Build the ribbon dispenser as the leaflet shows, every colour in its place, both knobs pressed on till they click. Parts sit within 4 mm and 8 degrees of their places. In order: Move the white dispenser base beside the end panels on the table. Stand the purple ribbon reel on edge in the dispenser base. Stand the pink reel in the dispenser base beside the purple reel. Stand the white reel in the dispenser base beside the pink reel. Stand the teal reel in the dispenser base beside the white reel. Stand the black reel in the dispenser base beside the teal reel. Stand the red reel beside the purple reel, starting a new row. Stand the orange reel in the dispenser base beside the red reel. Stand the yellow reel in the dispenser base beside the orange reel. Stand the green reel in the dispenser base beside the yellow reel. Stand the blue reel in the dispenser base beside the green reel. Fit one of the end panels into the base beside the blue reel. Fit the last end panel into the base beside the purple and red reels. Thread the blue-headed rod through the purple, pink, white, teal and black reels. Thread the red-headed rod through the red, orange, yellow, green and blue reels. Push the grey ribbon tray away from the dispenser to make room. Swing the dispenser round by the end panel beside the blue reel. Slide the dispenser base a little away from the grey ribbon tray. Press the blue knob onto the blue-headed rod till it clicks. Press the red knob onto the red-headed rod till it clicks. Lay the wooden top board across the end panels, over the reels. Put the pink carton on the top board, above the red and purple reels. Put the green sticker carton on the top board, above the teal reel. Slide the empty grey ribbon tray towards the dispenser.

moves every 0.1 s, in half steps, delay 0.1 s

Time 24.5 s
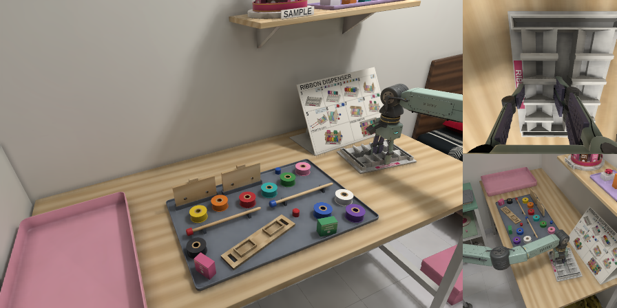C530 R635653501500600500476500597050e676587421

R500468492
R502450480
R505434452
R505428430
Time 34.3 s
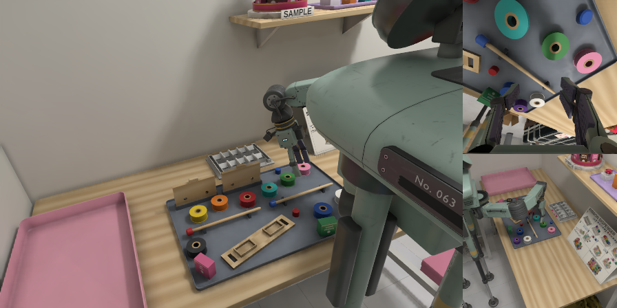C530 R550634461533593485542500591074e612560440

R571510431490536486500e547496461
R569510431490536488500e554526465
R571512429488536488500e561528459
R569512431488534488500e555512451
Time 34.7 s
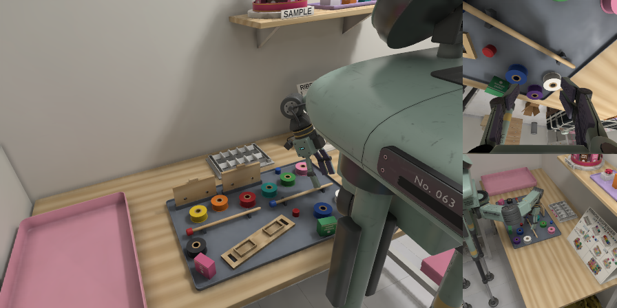C530 R565636447535589471564500577074e623561431

R567512433488534488500
R559514441488530490500
R551518451490524494500
R532518466494516496500
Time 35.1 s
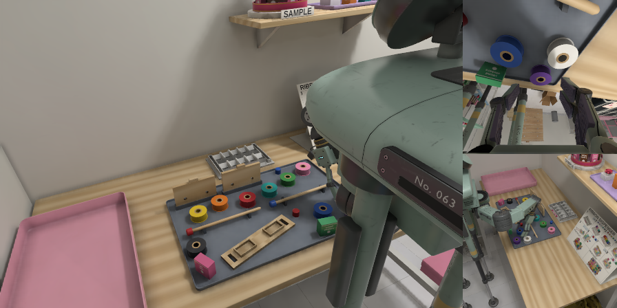C530 R578639433533584456580500560074e633562420

R516516480496508498500
R506510492
hold
hold
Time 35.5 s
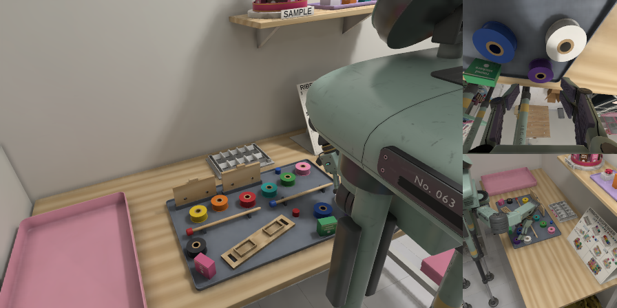C530 R582642430532582453583500556074e637563416

hold
R502506500
R504516500
R504528498
R504536496
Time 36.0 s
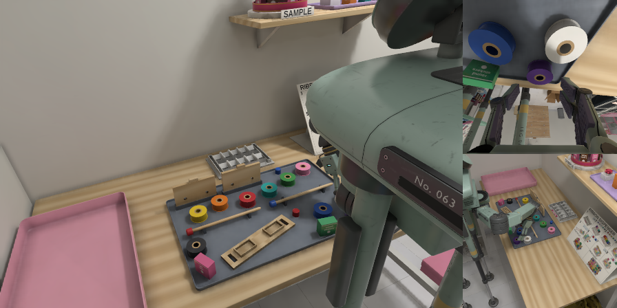C530 R582644430532582453583500556074e637564416

R504536494500502500500
R506532494
R504524494
R502516496
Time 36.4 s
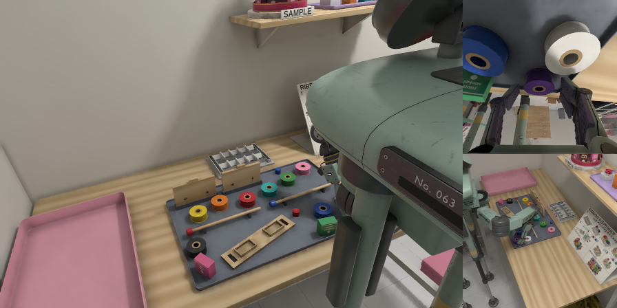C530 R583651428532582452583500555074e638568418

hold
hold
R500500500500500498470
hold
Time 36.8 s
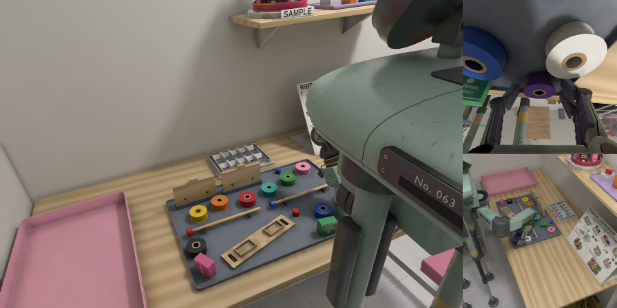C530 R583653428532582452583500555074e638569418

hold
hold
hold
hold
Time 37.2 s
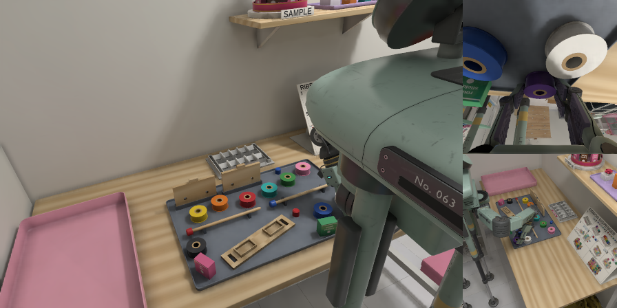C530 R583653428532582452583499555055e638569418

hold
hold
hold
hold
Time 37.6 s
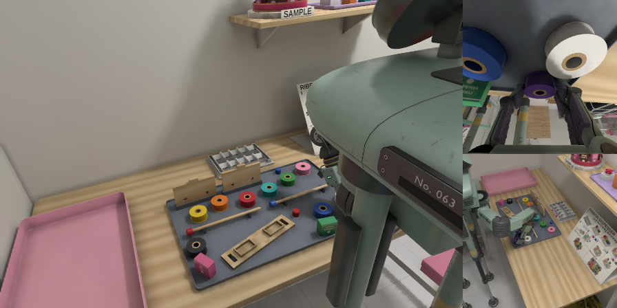C530 R583653428532582452583499555054e638569418

R500488500
R500474500500498502500
R496456504502498502500
R488446512504496504500
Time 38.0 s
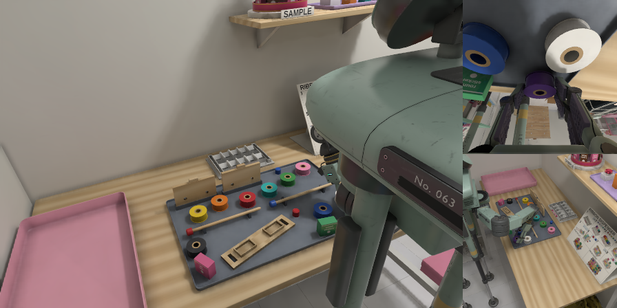C530 R583649428532582453583500556054e638567417

R472452526510490508500
R457462541514482512500
R443472553518478514500
R437478559520476516500
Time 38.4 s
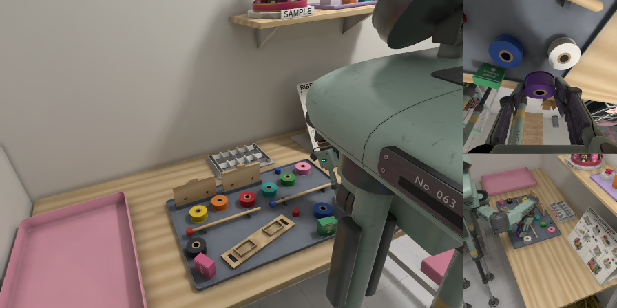C530 R577639434530588462577500563054e636562417

R433482563522474520500
R433484561522474522500
R433482561520474522500
R433482561520474524500
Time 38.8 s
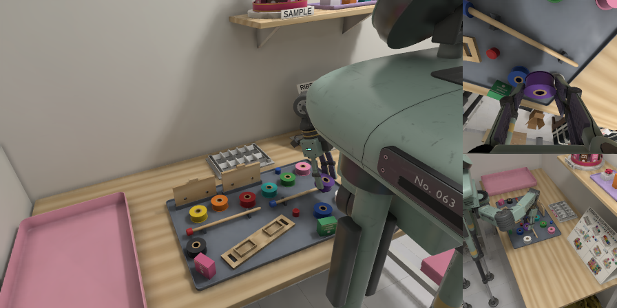C530 R562635447522596481564500577054e631563423

R433482561518474526500
R431482563518474526500
R431482561516476526500
R431482561514474526500
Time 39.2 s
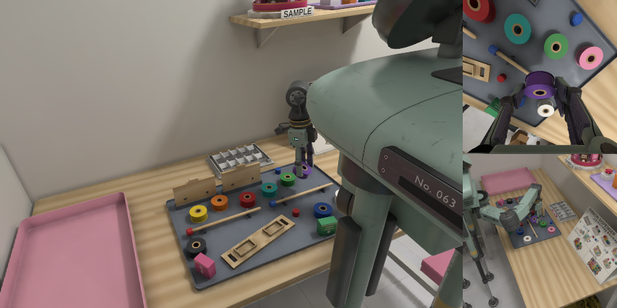C530 R548631460507600496548500588054e628566429

R433482561514474528500
R433480561512474528500
R433480561512474530500
R431484559510476530500
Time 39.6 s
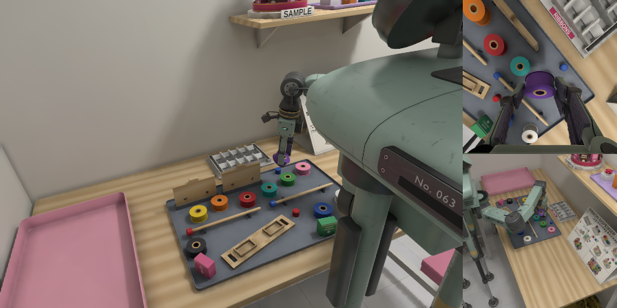C530 R533627473487599504531500595054e625573435

R431488561508476530500
R433492561506474528500
R433498559506474530500
R433504557504476530500
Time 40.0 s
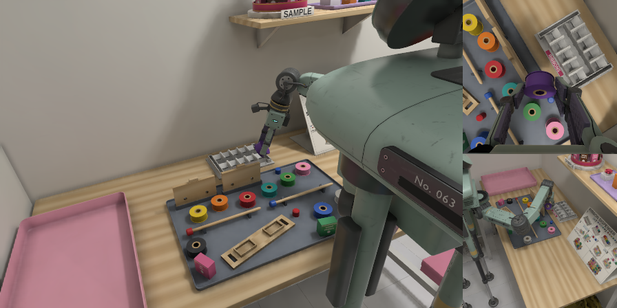C530 R519624486466594503512501599054e620582442

R431508559504476530500
R431508559502474530500
R431508559500474532500
R433508559498476530500
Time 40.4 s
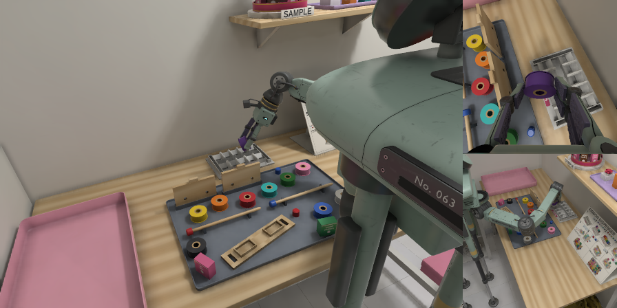C530 R504625498447585496493501600054e611594449

R431508559498476530500
R431508559496476530500
R433508557494476530500
R435510557494476528500
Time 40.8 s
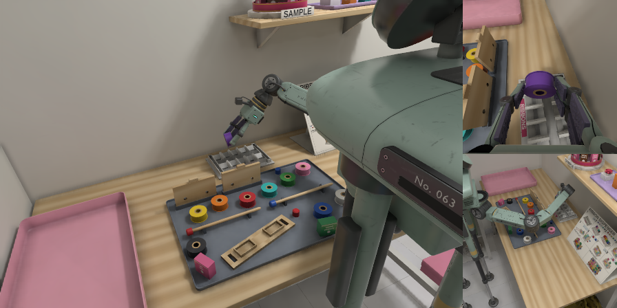C530 R490627510432571481475501597054e594604456

R445516547494480522500
R460522533496486518500
R478522520498494510500
R490520510500498504500
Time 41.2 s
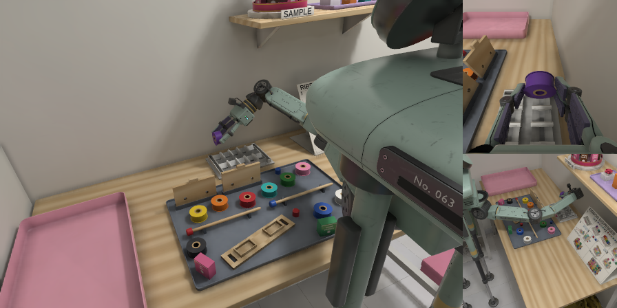C530 R480630519425559469462500592054e572606460

R498512502
hold
hold
hold
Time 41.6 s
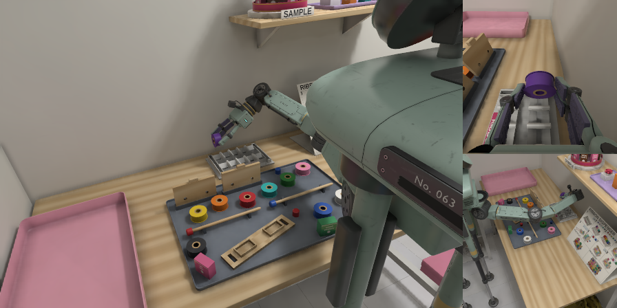C530 R479632519425558469461500592054e570607460

R498512500
R498524498
R500542498498500500500
R500552498
R500554498
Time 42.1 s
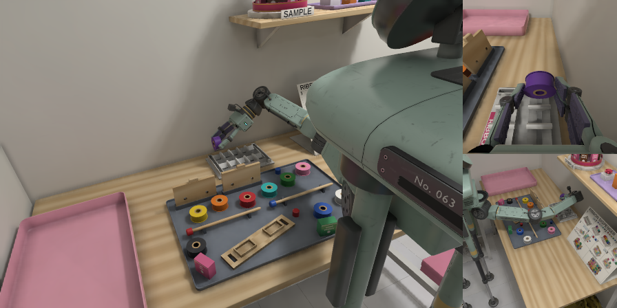C530 R479637519425558468461500592054e569610460

R500546498
R502530500
R500520500500500500510
R500508500500500500509
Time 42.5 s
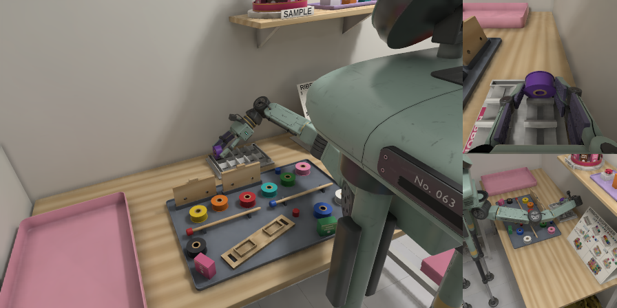C530 R479647519425558468461500592054e569614459

hold
hold
R500500500
hold
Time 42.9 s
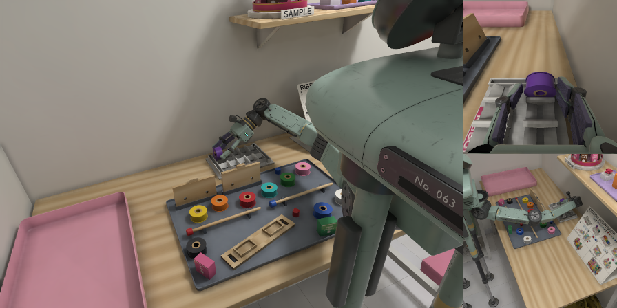C530 R479648519425558468461500592063e569615459

hold
R500488500
R500472500
R506452498502500496500
R512442494504500492511
R528448488506500484500
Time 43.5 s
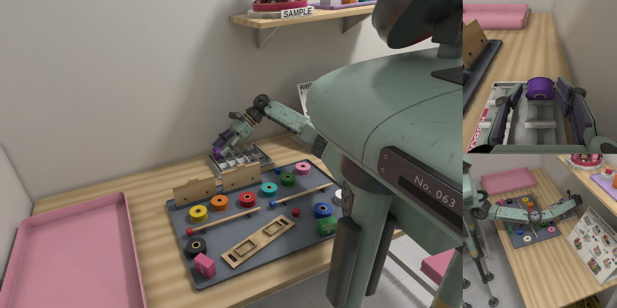C530 R479642518426559469461500592063e570612459

R542462483508500476500
R554478477512500468500
R560488475514502464500
R564494475512502464500
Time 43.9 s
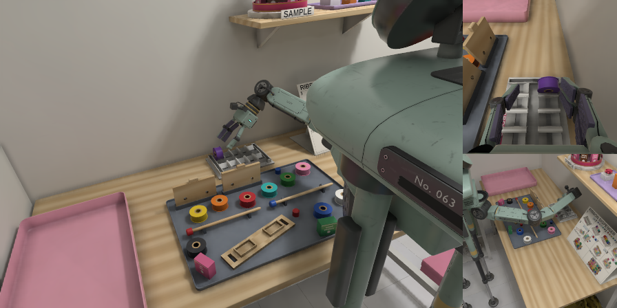C530 R487634515436572473462500592074e579605460

R564494473512500464500
R566496473515500462500
R564496473515500462500
R564498475513502462500
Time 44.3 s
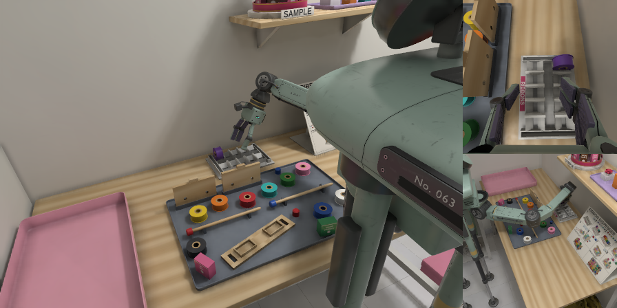C530 R501633510457589483463500593074e591596458

R562500473513502462500
R564502473513500462500
R562502475512500464500
R564504475513502462500
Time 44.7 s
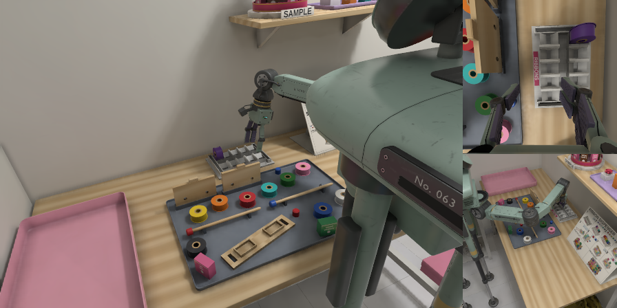C530 R514633504482598493465500594074e597587455

R564506473513502462500
R564506473513500462500
R564508473513500462500
R564510473513502462500
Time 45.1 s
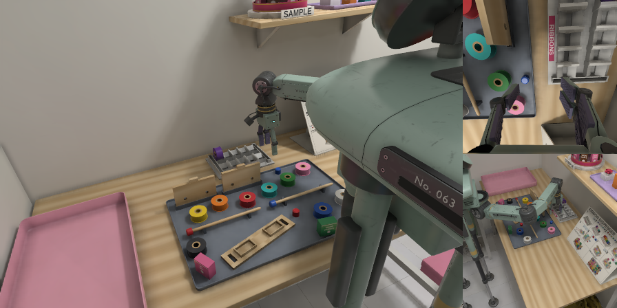C530 R530634498512599505466500594074e602576451

R564512473513502460500
R564512475513502462500
R562514473510502464500
R556518477508502468500
